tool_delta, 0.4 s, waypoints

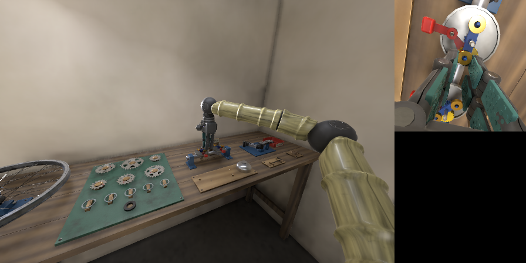R 62 332 695, 0 100 1, -43 -1 91, 17. Base. Head -12 19. Camera 438, 0 33 94, 100 0 0

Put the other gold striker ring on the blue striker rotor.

R500501501500500500510 B500500500 E501500
